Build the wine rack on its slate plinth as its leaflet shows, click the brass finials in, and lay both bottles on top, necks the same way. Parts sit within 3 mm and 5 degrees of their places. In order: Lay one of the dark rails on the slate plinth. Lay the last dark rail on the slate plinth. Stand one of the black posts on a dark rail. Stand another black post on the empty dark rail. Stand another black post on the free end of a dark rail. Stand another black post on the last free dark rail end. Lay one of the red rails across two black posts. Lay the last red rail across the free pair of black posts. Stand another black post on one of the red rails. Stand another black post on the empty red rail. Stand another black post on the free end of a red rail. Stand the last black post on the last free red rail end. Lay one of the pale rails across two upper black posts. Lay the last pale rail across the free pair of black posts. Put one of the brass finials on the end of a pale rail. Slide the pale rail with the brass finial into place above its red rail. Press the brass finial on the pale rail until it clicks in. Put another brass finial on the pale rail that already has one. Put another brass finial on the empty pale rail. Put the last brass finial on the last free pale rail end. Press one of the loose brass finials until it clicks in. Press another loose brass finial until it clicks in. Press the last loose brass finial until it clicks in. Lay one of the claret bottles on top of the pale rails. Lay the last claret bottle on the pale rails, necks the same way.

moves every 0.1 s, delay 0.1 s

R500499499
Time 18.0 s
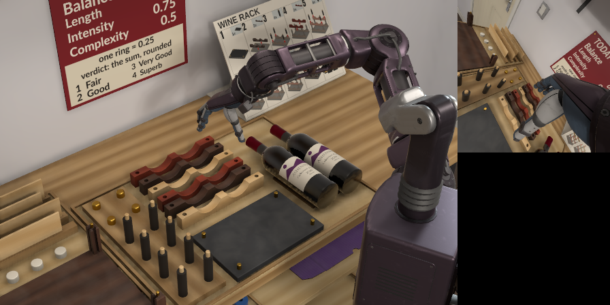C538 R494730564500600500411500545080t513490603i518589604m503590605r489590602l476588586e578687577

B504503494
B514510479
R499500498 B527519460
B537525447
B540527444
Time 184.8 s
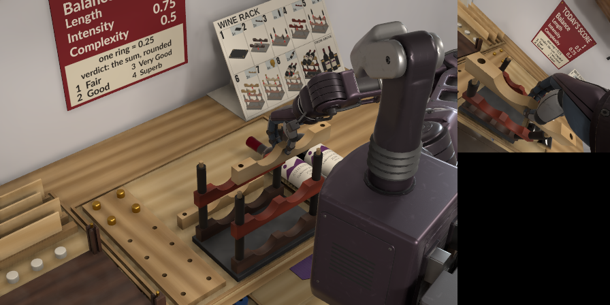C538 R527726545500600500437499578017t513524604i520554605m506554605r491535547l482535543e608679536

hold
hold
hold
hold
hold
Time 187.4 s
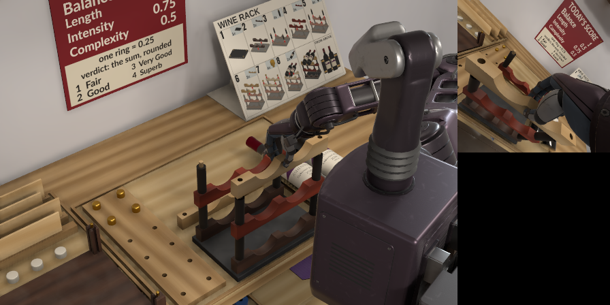C538 R525735546501600501436500577017t513524604i520554605m506554605r491535547l482535543e606681537

R499505499
R500503499
hold
R500500499i499491497m499489495r500501499
hold
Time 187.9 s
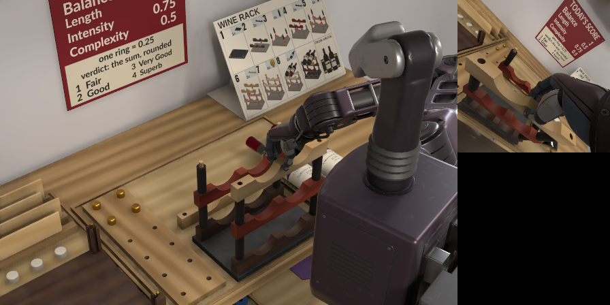C538 R525737546501600501436500577017t513524604i520554605m505554605r491536547l482535543e606682537

hold
Rt501509498i500496499m500495498
R499498498t500501500i499500500m501500500r500499500
Rt500498500i500502500m500502500
R499498499t500496500i500504500m500504500
R500494499t500493500i500507500m500508500r500500501l500500501
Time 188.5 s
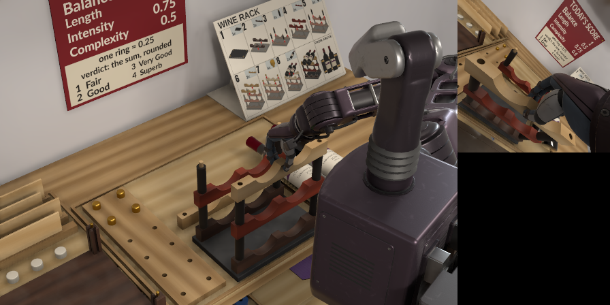C538 R525737546501600501436500577022t513521604i520556605m506556605r492535547l482535543e606682537

R500488499i500507500m500507500r500499503l501498502
R500481499t500497500i500504500r500499506l500498504
R499477499l500499503
R499480499l500500502
R499485499r500500502l500500501
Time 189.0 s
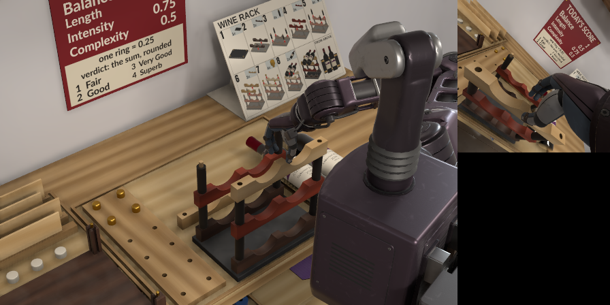C538 R525729546501600501436500577033t513517604i520562605m506563606r492534553l482533547e607679537

Rr500500502l500500501
Rl500500501
R499499499r500500502l501500501
Rl501500501
Rl500500501
Rl500500501 B504498500
Rl500500501 B513491501
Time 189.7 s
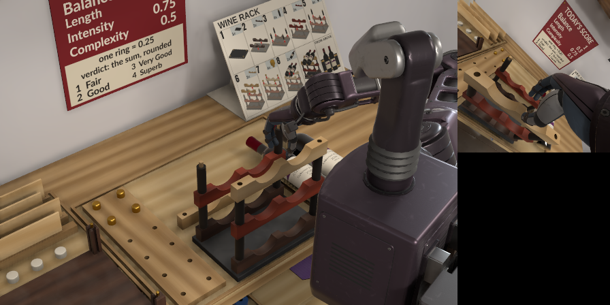C538 R525727546501600501436500577033t513517604i520562605m506563606r492534555l482533549e607679537

B527481501
B538472502
R497504507 B544469502
B543470502
B536474501
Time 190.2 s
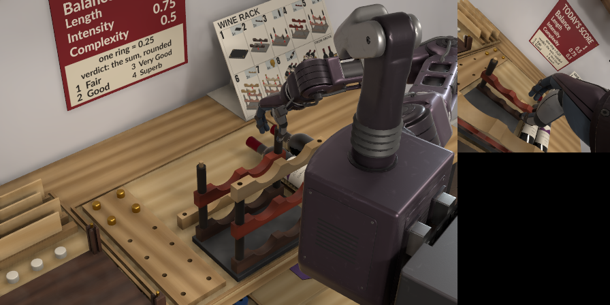C538 R519727566501600501435500576033t513517604i520562605m506563606r492534556l482533549e600679558

B523483501
hold
hold
hold
hold
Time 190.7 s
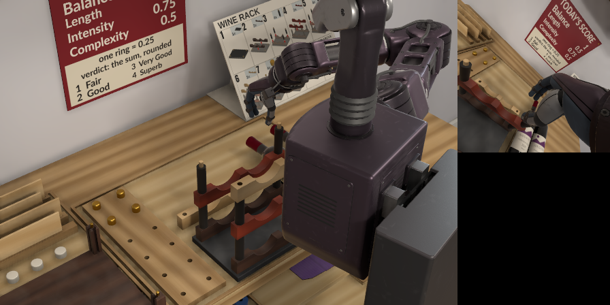C538 R516726574501600501435500576033t513517604i520562605m506563606r492534556l482533549e598679565

hold
hold
hold
hold
hold
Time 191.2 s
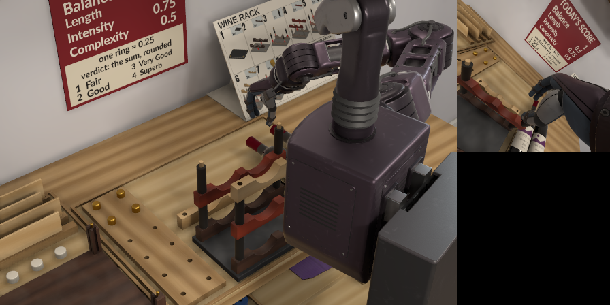C538 R516727574501600501435500576033t513517604i520562605m506563606r492534556l482533549e598679565

hold
hold
R495507502498500499500t500498500i500502500m500502500
R490515504496500497500
R483527507494500495500t500498500i500502500
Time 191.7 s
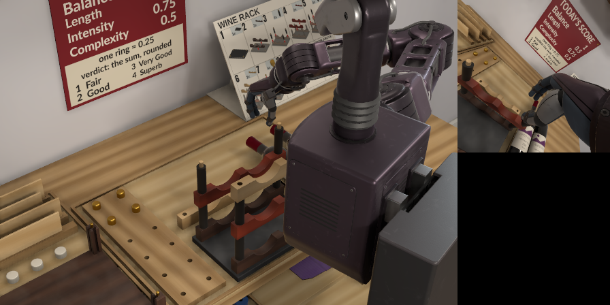C538 R515728575502600499435502576034t513516604i520563605m506564606r492534556l482533549e596680566

R477536510492501493500
R473544513490501492500
R472547514490501492500
R472548513490500492500
R473548512490500492500
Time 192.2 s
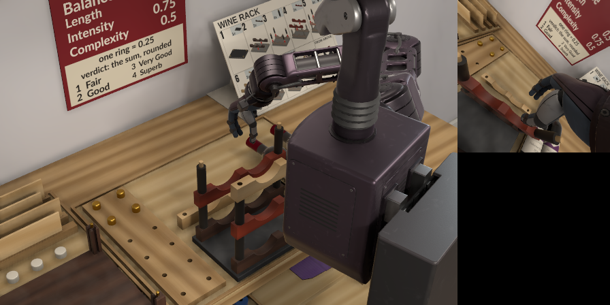C538 R504747580514598484437521575037t513515604i520564605m506565606r492534556l482533549e578691570

R475549511491501493500
R479551510492501494500
R483552508494501496500
R488551506496500497500
R492545503498500498500
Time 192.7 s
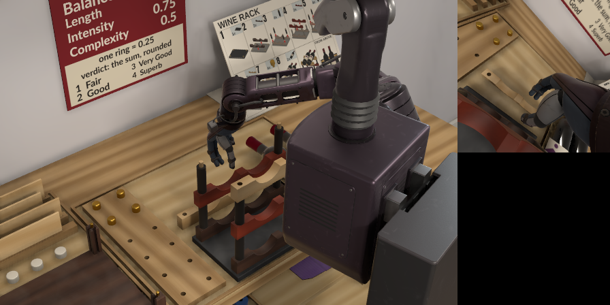C538 R494772585524592470441539571037t513515604i520564605m506565606r492534556l482533549e560703567

R496537502499500499500
R498526500
R500517499
R500508499501500500500
hold
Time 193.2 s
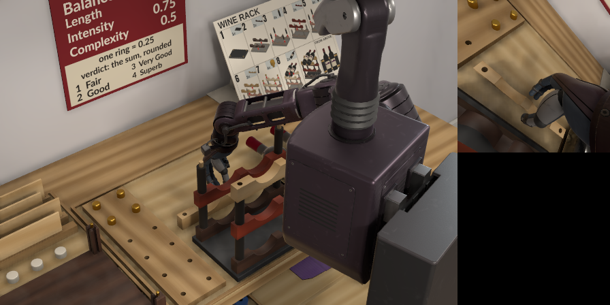C538 R492786586526591468442541570037t513515604i520564605m506565606r492534556l482533549e554709564

hold
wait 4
R501499499
hold
hold
hold
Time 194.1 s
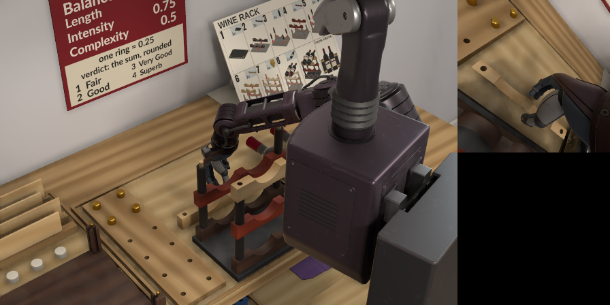C538 R493786586526591469442541571037t513515604i520564605m506565606r492534556l482533549e554709564

R500505499
R500510499
R500514499
R500514499
R500512499
R500509499t500505500i500495500m500494500
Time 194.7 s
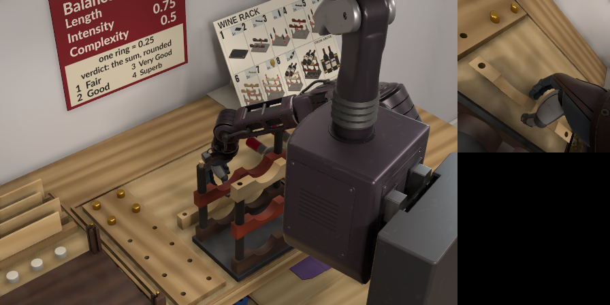C538 R493792586526591468442541571037t513515604i520564605m506565606r492534556l482533549e551712562

R500507499
R500506498i500495500m500494500
Rt500504500i500495500m500494500
R500501498t500503500i500495500m500494500
Rt500503500i500495500m500500499
